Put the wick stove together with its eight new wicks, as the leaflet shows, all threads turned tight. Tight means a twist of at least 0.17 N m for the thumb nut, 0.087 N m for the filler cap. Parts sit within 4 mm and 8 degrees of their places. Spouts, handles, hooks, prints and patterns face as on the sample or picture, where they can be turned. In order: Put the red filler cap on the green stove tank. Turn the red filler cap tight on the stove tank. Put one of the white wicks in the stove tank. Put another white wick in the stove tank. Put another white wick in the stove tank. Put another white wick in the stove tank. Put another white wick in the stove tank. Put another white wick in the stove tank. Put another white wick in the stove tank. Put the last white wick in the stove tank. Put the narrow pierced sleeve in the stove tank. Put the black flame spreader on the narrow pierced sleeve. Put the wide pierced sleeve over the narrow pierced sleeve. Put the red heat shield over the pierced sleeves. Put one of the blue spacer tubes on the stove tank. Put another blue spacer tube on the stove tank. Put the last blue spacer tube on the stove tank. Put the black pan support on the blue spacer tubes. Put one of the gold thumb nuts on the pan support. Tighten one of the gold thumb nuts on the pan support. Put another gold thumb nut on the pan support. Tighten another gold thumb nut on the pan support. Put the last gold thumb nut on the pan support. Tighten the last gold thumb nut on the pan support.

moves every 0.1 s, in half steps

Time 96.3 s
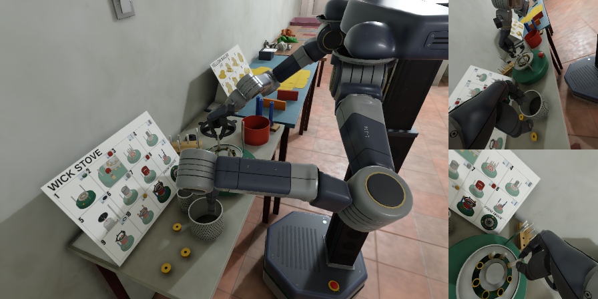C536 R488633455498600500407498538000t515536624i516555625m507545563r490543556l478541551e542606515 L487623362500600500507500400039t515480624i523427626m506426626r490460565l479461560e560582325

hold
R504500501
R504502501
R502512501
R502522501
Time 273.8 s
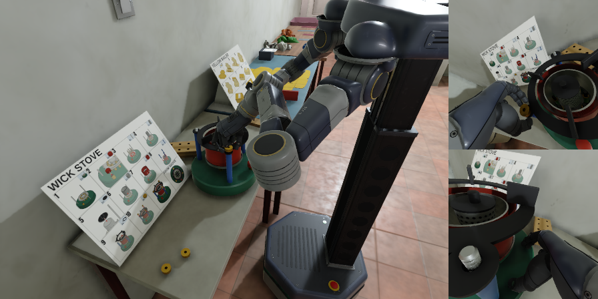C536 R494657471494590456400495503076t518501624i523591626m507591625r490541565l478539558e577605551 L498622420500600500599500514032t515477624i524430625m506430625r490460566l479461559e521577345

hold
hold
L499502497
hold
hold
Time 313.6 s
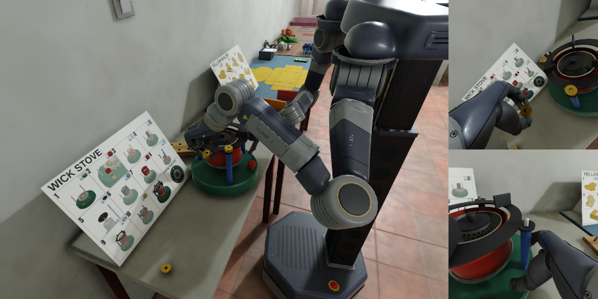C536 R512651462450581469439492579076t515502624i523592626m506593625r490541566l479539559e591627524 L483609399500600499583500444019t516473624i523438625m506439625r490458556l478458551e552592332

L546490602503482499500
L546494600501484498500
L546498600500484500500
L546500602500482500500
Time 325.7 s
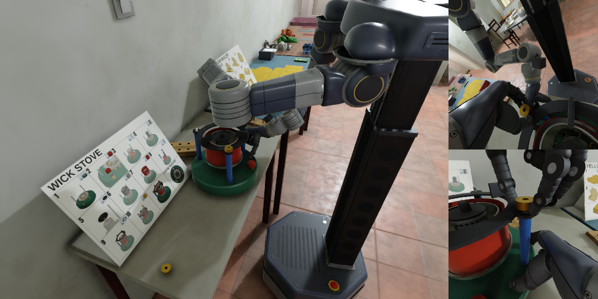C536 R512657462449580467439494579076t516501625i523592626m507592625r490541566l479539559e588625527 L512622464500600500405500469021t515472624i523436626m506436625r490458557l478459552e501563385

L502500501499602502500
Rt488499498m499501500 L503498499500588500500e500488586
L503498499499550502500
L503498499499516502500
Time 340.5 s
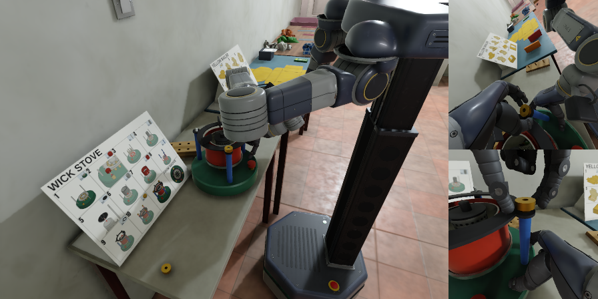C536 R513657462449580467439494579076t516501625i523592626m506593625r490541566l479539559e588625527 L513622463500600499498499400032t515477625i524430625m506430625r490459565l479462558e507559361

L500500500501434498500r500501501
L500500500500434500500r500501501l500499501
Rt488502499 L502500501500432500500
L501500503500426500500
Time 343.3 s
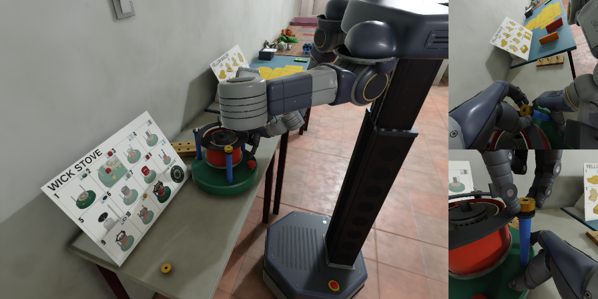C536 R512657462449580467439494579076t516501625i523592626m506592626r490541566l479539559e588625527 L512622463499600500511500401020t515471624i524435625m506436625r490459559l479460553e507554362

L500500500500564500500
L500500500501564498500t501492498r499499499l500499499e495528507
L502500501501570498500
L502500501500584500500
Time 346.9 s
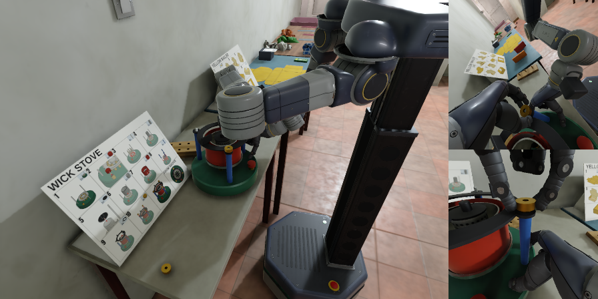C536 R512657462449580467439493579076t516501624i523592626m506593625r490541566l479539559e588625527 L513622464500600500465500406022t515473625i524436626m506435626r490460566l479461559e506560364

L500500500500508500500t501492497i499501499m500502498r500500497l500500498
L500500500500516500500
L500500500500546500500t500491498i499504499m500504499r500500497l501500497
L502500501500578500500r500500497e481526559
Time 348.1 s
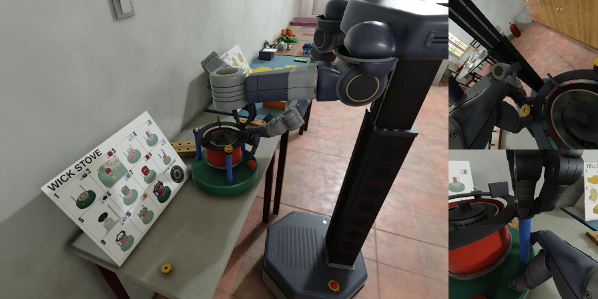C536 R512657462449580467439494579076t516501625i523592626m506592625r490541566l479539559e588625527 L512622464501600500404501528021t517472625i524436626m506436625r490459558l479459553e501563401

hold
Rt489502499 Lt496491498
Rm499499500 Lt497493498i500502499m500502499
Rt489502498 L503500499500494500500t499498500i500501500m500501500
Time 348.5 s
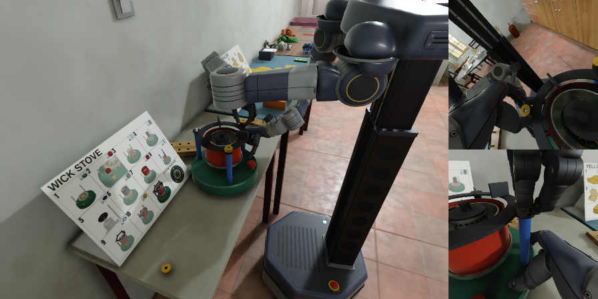C536 R512657462449580467439494579076t516501625i523592626m506592625r490541566l479539559e588625527 L512622464500600500404500529021t516472625i524436625m506436625r490458557l479459553e501563402

L503500499500488500500t500501500i500499500m500499500
L502500501499486502500t500502500i500498500m500498500
L500500500499480502500t500503500i500496500m500496500
L501500498500450500500t500504500i500495500m500495500
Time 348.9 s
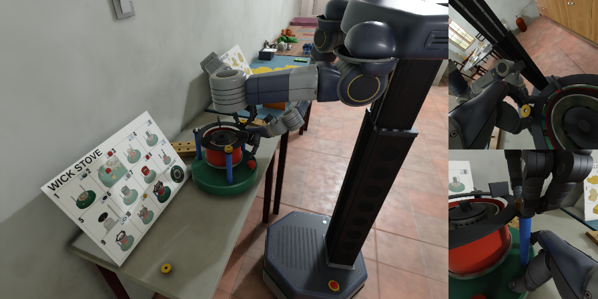C536 R512657462449580468439493579076t516501624i523592626m507592625r490541566l479539559e588625527 L513622464500600500401500514027t517475625i524433625m506433625r490458557l479459553e501564399

L501502498500418500500t499503499r500500503l500501502e501512421
Rm498499501 L499500497502404501500r500501504
L499500497502402501500t499500499r500501503l500501505e513504402
Rt489503500 L501500498500402500500r500502504
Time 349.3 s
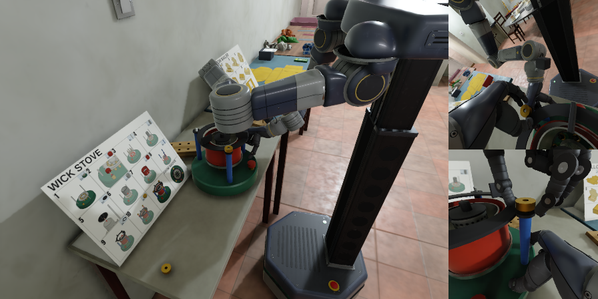C536 R512657462449580468439493579076t516501624i523592626m506593625r490541566l479539559e588625527 L512622464500600500417500444032t516477624i524430625m506430625r490459561l478460556e502566380

L500498500500402500500l500501504e522484412
L500498500500402500500r500500502l500500502
L500500500500406500500r500500502e517440446
L502500501502422501500l501500501e511422472
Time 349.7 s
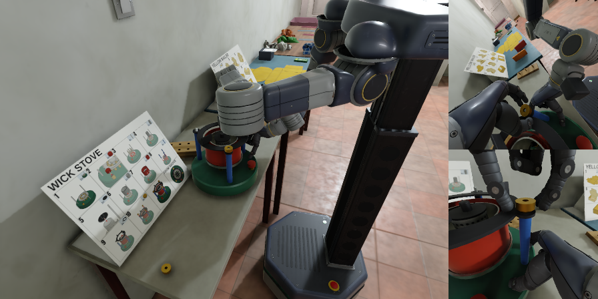C536 R513657462449580468439493579076t516502625i523592626m506593626r490541566l479539559e588625527 L512622463500600499474499403032t516477624i524430625m506430625r490460565l478461559e506558365

Rt489502499m499499500 L502500501502438501500r500500502
L502500501500444500500
Rt488501499 L502500501501446498500e502468507
L502500501501444498500e498526495
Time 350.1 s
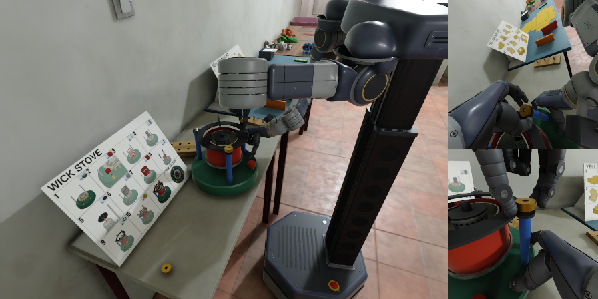C536 R512657462449580467439494579076t516501624i523592626m506592625r490541566l479539559e588625527 L513622463500600499517499401032t516477624i524430625m506430625r490460566l479461560e507545364

L500500500500442500500e495574496
Re500504494 L499498502500440500500e494594504
L499498502500426500500
L497498501499416502500
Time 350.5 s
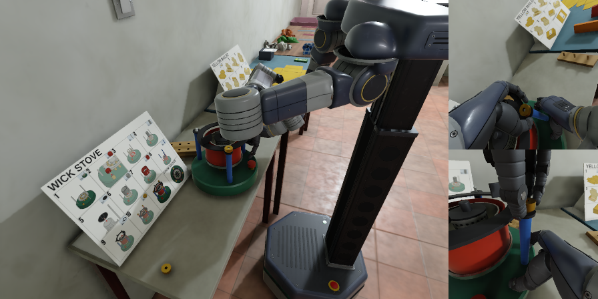C536 R512657462449580467439494579076t516501624i523592626m506592625r490541566l479539559e588625527 L513622463501600500564499423032t516477624i524430625m506430625r490460566l479461560e505562366

Rt489501499 L499498502501442503500
hold
hold
hold
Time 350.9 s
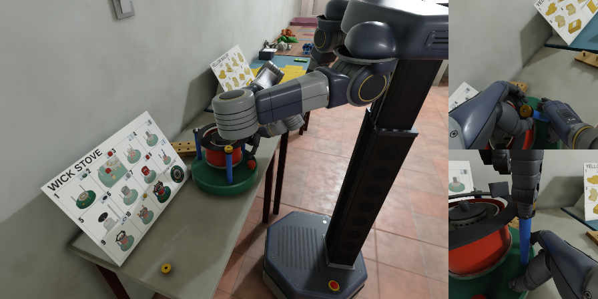C536 R512657462449580467439494579076t516501624i523592626m506592625r490541566l479539559e588625527 L513622464500600501576501435032t516477624i524430625m506430625r490460566l479461560e504565373

hold
L498500499498504499500t499498500i499504500m500503500
L498500499498506499500t499489500i499505500m500510500
L501500498500508500500i500505500m500505500
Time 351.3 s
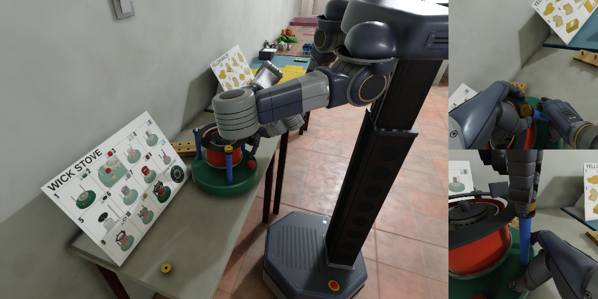C536 R512657462449580467439494579076t516501624i523592626m506592625r490541566l479539559e588625527 L512622463500600500575500433025t515474624i524433625m506434625r490460566l479461560e504565372

L503500499502510501500t500499500i500505500m500505500
L500500500500510500500t501500500i500501500m500502500
L500502500500510500500t501486496i499507498m499508497r500499499l500500499
L502502501500508500500t502472490i498513496m499513494r500500497l500500497
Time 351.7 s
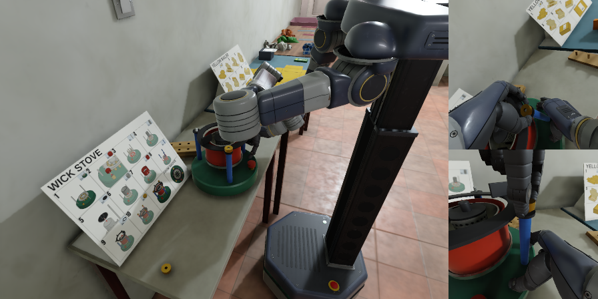C536 R512657462449580467439494579076t516501624i523592626m506592625r490541566l479539559e588625527 L512622463500600500569500428020t515472625i524436626m506437626r490460566l479461560e504565370

L502500501500512500500t504463483i498517493m499517491
L502500501500538500500t504465484r500500497l501500497e509478471
L502500501500562500500t504465484i497518493r500500497l501499497
L502500501500570500500m500516493r500500497
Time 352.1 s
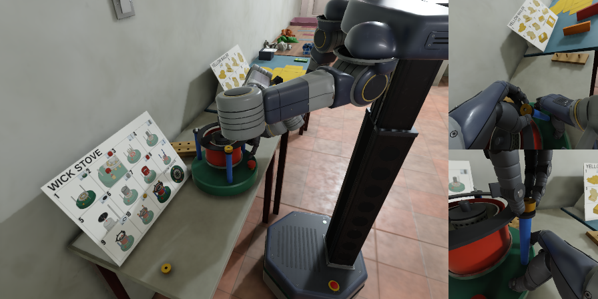C536 R512657462449580468439494579076t516501624i523592626m506592625r490541566l479539559e588625527 L512622463500600500541500409017t515469624i524436625m506438625r491460561l479460555e506560364

Re500502494 L502500501500572500500t503466485r500500497l500500498e507452483
L502500501500568500500t503467486r500500497l500500498
L504500501500564500500t502468486i498518494m499515493l500500498
L504498501503548499500t500469487i498517494m499513494r499499498l500499498
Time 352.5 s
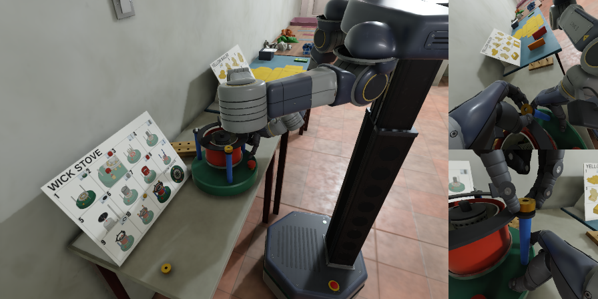C536 R512657462449580467439494579076t516501624i523592626m506592625r490541566l479539559e588625527 L512622464500600500493500400017t519470624i523435625m506440625r491460558l479460553e507555362

L506500502503524499500t498470487
Lt496471488i498516494m500511495l500499499
Li498516495m500510496r500499499l500499499
Lt495472489
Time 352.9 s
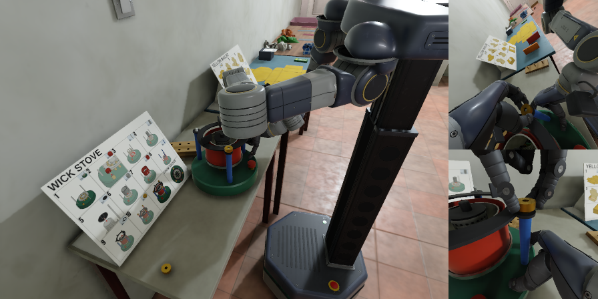C536 R512657462449580468439494579076t516501624i523592626m506592625r490541566l479539559e588625527 L512622464500600501488501401017t519470624i523435625m505440625r490459557l478459551e507558362

L504500501498520499500r500498499e499528504
L504500501497556501500t494472489e498584521
L504500501500582500500t494473490i498515495m501509496
L504500500500594500500t493474490
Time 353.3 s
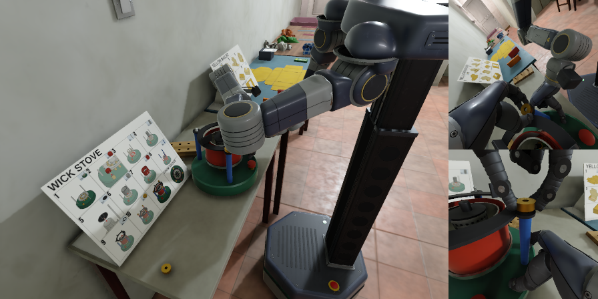C536 R512657462449580468439494579076t516501624i523592626m506592625r490541566l479539559e588625527 L512622464500600500454500411017t520469624i523435626m505440625r490458556l478458551e507570366

L506500500500592500500t492475490
L506500500500558500500t489476490
Rm499500501 Lt487476490m500507496
Rm499501501 L508500497t485475490m501505497
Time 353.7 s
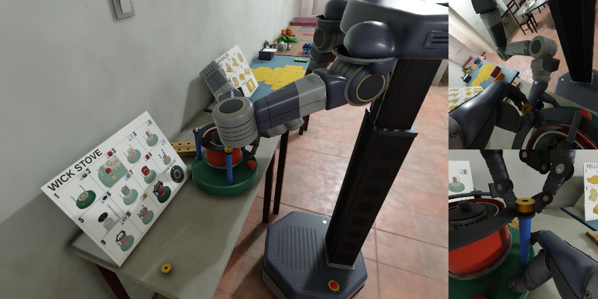C536 R512657462449580468439494579076t516501624i523592626m506592625r490541566l479539559e588625527 L512622464500600501422500438016t523469624i523435625m505442624r490458556l478458551e504572375

hold
Rt489502500 L508500497498504499500t489482494i499511497m501504498
Lt496495498i500503499m500502499
Lt500501500i500499500m500499500
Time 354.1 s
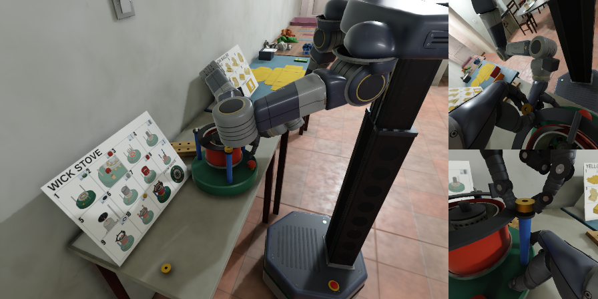C536 R512657462449580467439494579076t516501625i523592626m506592625r490541566l479539559e588625527 L512622464500600500421500438017t524470624i523435625m505442624r490458556l478458551e504572376

Lt499502500i500497500m500497500
Rt489502499 L506500496t499503500i500496500m500496500
Lt498504500i500496500m500493500
Rm499501500 L506500496t494508500i500495500m501485501r500502503l501502503
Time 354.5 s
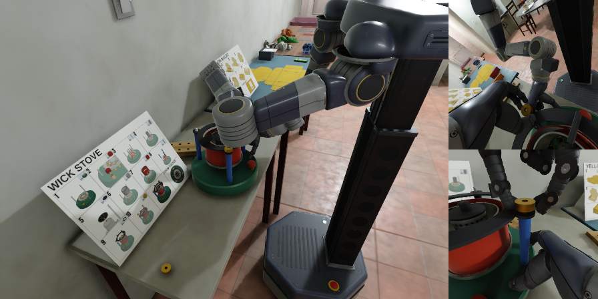C536 R512657462449580467439494579076t516501625i523592626m506592626r490541566l479539559e588625527 L512622464501600500421501439026t523474624i523430626m505436624r490458556l478459551e504572376

Lt493506500i500497500m501485501r500502506l501502506
Rt489501498 Lt494503500m501493501l500501504
Lt496500500m501500500r500500502l500501502
Lr500500502l500500502
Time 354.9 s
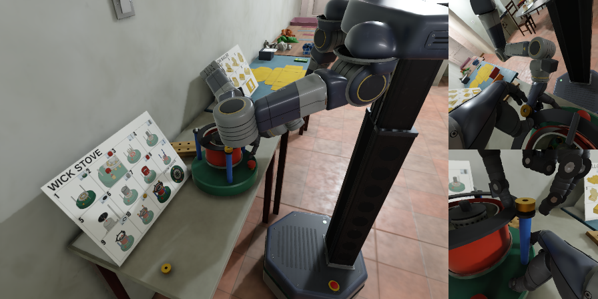C536 R513657462449580467439494579076t516501624i523592626m506593625r490541566l479539559e588625527 L512622464500600500421500439036t516479624i523428626m506427625r490459562l478461556e504572376

Lr500500502
L500496500r500500502l500500502e498490499
L500482500r500500502l500500502
L502468501r500500502
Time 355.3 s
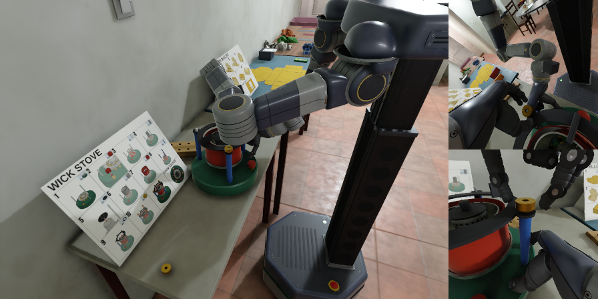C536 R512657462449580468439494579076t516501624i523592626m506593625r490541566l479539559e588625527 L512619464500600500421500439036t516478624i523428626m506428625r490460565l478461559e504571376

Rt489501500m498500501 L503466499r500500502
L501470498
L500484500
L502496501
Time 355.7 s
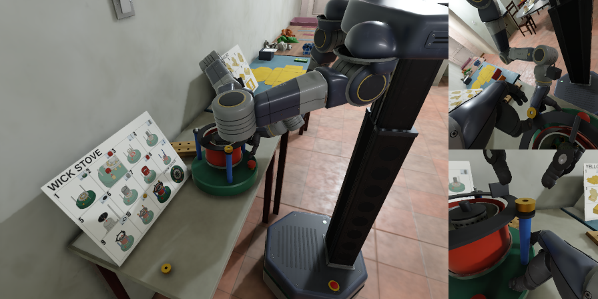C536 R512657462449580467439493579076t516502625i523592626m506592625r490541566l479539559e588625527 L512615464500600500421500439036t516478624i523428626m506428625r490460566l478461559e503568376

hold
Rt489500499m499500500
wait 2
L489494479500498500500t499501500m500499500
L479488455500496500500e510488459
L470488434500496500500
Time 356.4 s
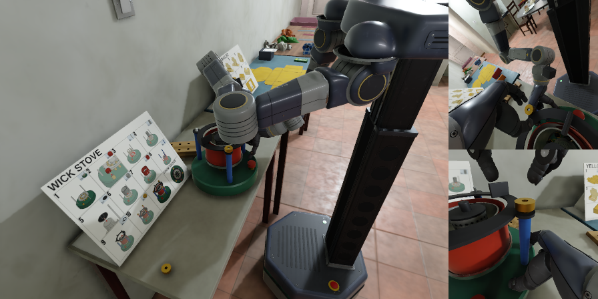C536 R512657462449580467439494579076t516501625i523592626m506592625r490541566l479539559e588625527 L511614461500600500421500438036t515479624i523428626m506427625r490460566l478461559e504567371

L463492425500494500500
L465494430500484500500
L470496439500472500500e531496437
L472498441500466500500
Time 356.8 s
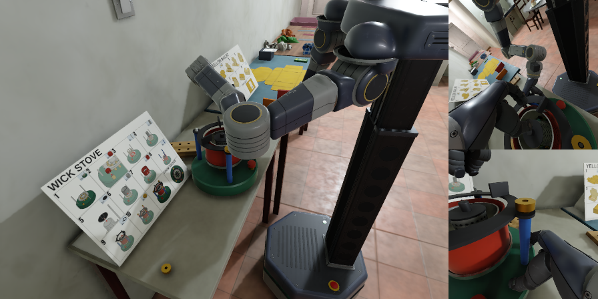C536 R512657462449580467439494579076t516501625i523592626m506592625r490541566l479539559e588625527 L502612444500600501430501428037t515479624i523428626m506427625r490460566l478461559e510567357

L470498439498466499500
L468498434498466499500e542498442
L466498428499464502500e550496440
Rt490500499 L464498423499464502500e548498448
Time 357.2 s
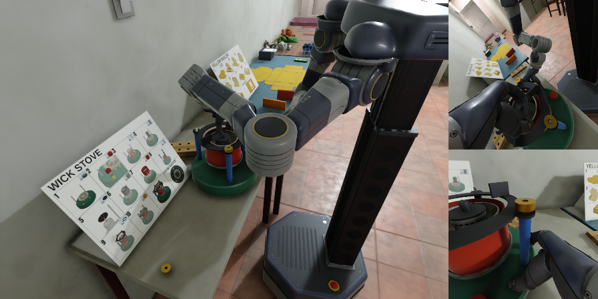C536 R512657462449580467439494579076t516501625i523592626m506592625r490541566l479539559e588625527 L495611429500600500452500412037t515479624i523428626m506427625r490460566l478461559e520567344

Rt490500498 L461500420500466500500e549500453
L457500414500466500500e549500457
L455498411498466499500e547500463
L455500411498466499500e545500468
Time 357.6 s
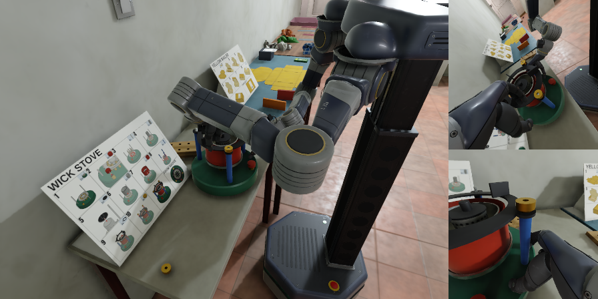C536 R512657462449580468439493579076t516501624i523592626m506593625r490541566l479539559e588625527 L485611410500600500478500403037t515479624i523428626m506427625r490460566l478461559e531567334

Rt490501500 L454502409500466500500e541498473
L454504409500466500500e537500478
Rm499500501 L457506412499466502500e531500482
Rt489501499 L460512417497464501500e527500485
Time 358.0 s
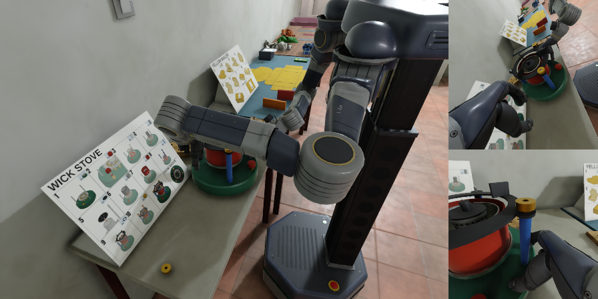C536 R512657462449580468439493579076t516501624i523592626m506593625r490541566l479539559e588625527 L475612389500600501504501400037t515479624i523428626m506427625r490460566l478461559e540568328

L460516422498464499500e523506490
L462520427500464500500e518506492
L465524430499466502500
L469528436499466502500
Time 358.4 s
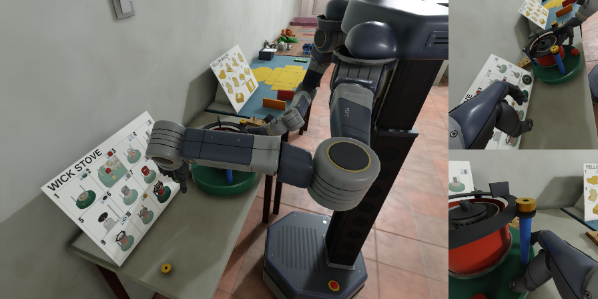C536 R512657462449580468439493579076t516501624i523592626m506593625r490541566l479539559e588625527 L466617372500600500531500405037t515479624i523428626m506427625r490460566l478461559e544569326

L470530441500464500500
L473536444498466499500e512510498
L475544445497468501500e509512499
L473558444499468502500e505526504
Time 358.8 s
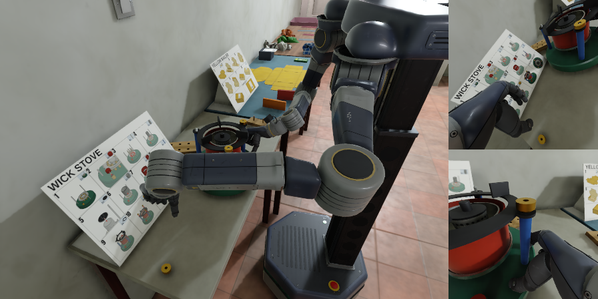C536 R512657462449580468439493579076t516501624i523592626m506593625r490541566l479539559e588625527 L459626359500600500555500417037t515479624i523428626m506427625r490460566l478461559e547572326

Rt489501500 L472572446500468500500e498536510
L475584454500470500500e499538513
L481592462499470502500e501540513
Rm499499500 L487596473497470501500e502544516
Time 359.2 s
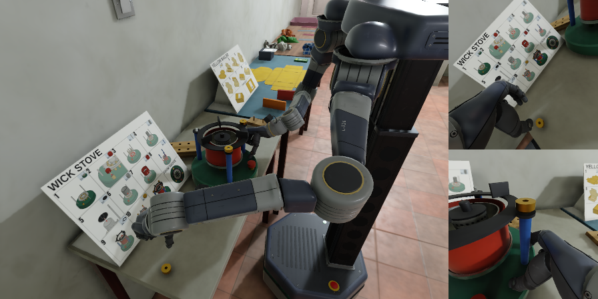C536 R513657462449580468439493579076t516502625i523592626m506593626r490541566l479539559e588625527 L454641349500600501572500430037t515479624i523428626m506427625r490460566l478461559e546581329

L493594484497472501500e500544517
L496576494499480502500
L498554499499486502500
L500528500
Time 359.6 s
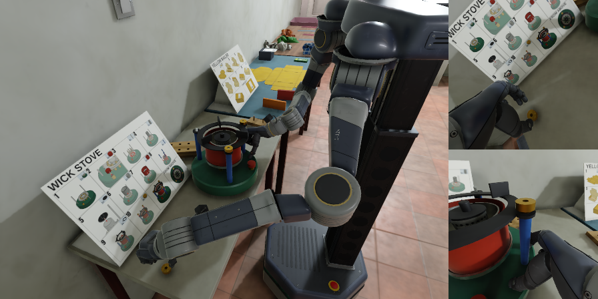C536 R512657462449580467439494579076t516502625i523592626m506592625r490541566l479539559e588625527 L452662345500600500584500446037t515479624i523428626m506427625r490460566l478461559e546589333

hold
hold
Rt489501498
hold
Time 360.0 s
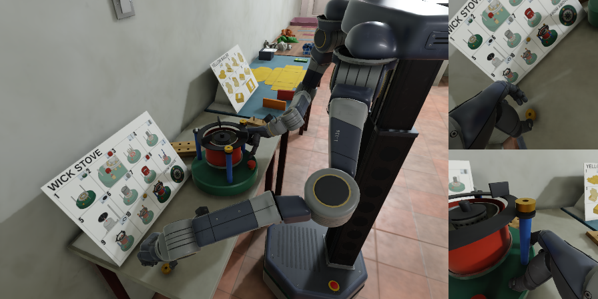C536 R512657462449580467439494579076t516501625i523592626m506592625r490541566l479539559e588625527 L452663345500600500584500446037t515479624i523428626m506427625r490460566l478461559e546590333

hold
Rt489501499
hold
L501498503
Rt488501500 L501496503
hold
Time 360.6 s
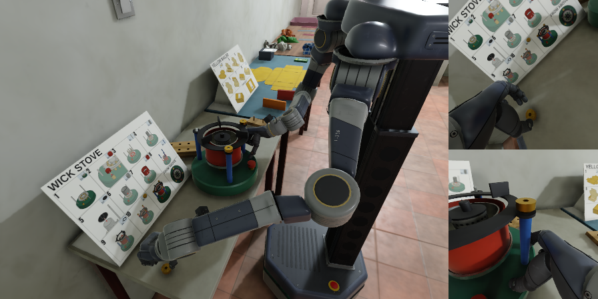C536 R512657462449580468439494579076t516501624i523592626m506593625r490541566l479539559e588625527 L452662345500600500584500446037t515479624i523428626m506427625r490460566l478461559e546590333

L501498503
hold
hold
L501514496
L500530494
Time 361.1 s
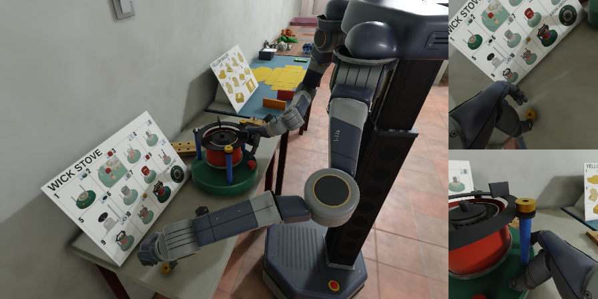C536 R512657462449580467439494579076t516502625i523592626m506592625r490541566l479539559e588625527 L452664345500600500584500446037t515479624i523428626m506427625r490460566l478461559e546591333

L500530496
Rm500499500 L501524498
Rt489500498 L502520501
L501518503
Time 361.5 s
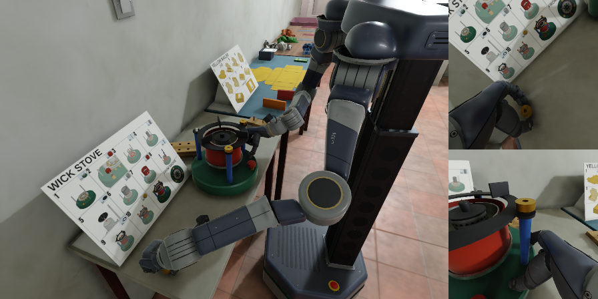C536 R512657462449580467439494579076t516501625i523592626m506592625r490541566l479539559e588625527 L452669344500600500584500446037t515479624i523428626m506427625r490460566l478461559e545594336

L500510500
hold
Rm499499501 Li501499500
hold
Lt500496500i500504500m500503500
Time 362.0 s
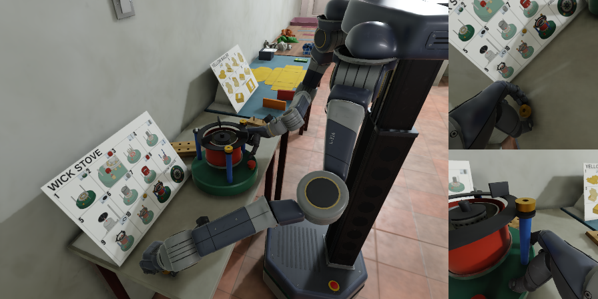C536 R512657462449580468440493579076t516501624i523592626m507592625r490541566l479539559e588625527 L452671344500600500584500446037t515480624i524427625m506427625r490460566l478461559e544594337

L502502501i500505500m500504500
L502498501t500495500i500505500m500504500
Rt488501500 Lt500495500i500506500m500504500
Lt500496500i500505500m500504500
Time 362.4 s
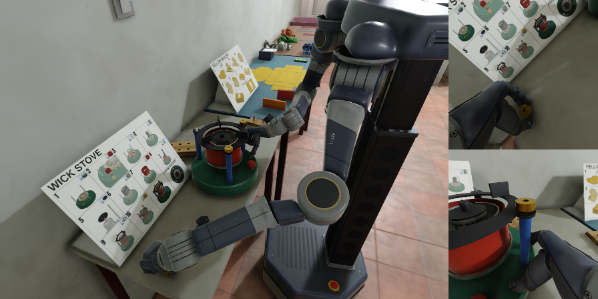C536 R512657462449580468440494579076t516501624i523592626m506592626r490541566l479539559e588625527 L452671344500600500584500446027t515475624i524434626m506432625r490460566l478461559e544594336

Lt500496500i500506500m500504500
Lt500496500i500506500m500504500
Lt500495500i500506500m500504501
Lt499500500i500500499m500504501
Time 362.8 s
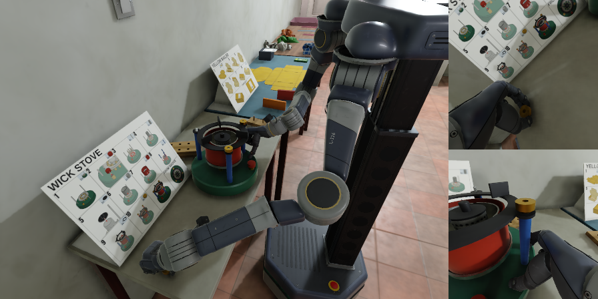C536 R512657462449580467439494579076t516502625i523592626m507592626r490541566l479539559e588625527 L452671344500600500584500446021t515473625i524439626m506436626r490460566l478461559e544594336

L502496501500498500500t500496499i499503499m500501499
L501474503500496500500t501490497i499506498m500502498r500500498l501500499e507480483
Rt489500498 L501446509500494500500t502484496i499508498m500505497r500500497l501500497
Rm499500500 L504422523500490500500t501484496i498509498
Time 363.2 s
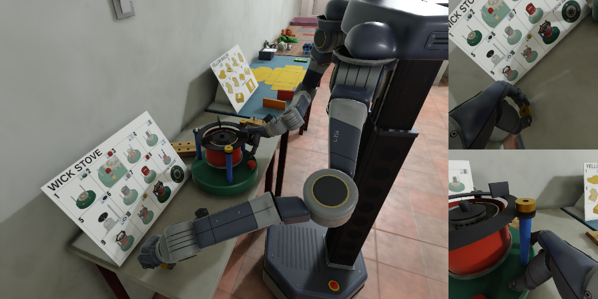C536 R512657462449580468439494579076t516501624i523592626m506592625r490541566l479539559e588625527 L452663345500600500586500450019t515472624i524440626m507436625r490460564l479461557e546590333

L507410542500484500500m499507497r500500497l501500497
L510412562500484500500i498509497r500500497e515436467
L512422578501484498500r500500497l500500498
L511432586501478498500t502485496r500500497l500500498
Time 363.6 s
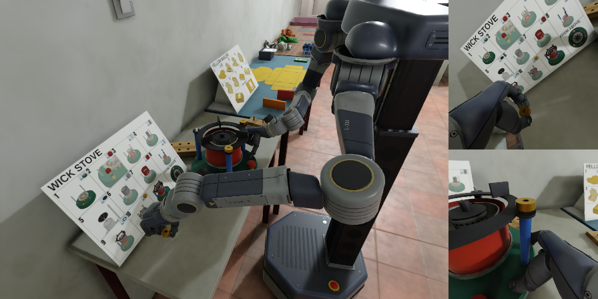C536 R512657462449580468439493579076t516501624i523592626m506592625r490541566l479539559e588625527 L454644359500600499592500461018t515472624i524440626m506437625r490460560l479461555e550577326

L513442591500472500500
L513448598502472501500m500506498r500499497l500499498
L514454600503474499500
L513458602503476499500e454484518
